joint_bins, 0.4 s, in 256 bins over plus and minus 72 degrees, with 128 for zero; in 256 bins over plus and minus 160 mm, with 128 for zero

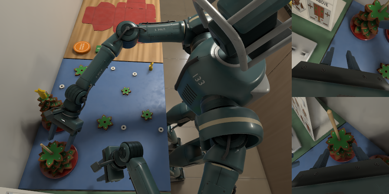R joints 92 -5 -113 56 -71 26 -6, 600 178 111, 35 62 -70, 88 -48 2, 72. L joints 71 68 -89 132 -142 77 85, 434 277 82, 55 14 -82, 24 -97 0, 39. Torso joints 369. Base. Camera 308 422 829, -5 -55 -84, -100 -1 6

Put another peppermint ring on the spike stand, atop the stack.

156 131 94 162 102 102 196 167 129 114 123 133 124 142 142 91 127 128 128 128
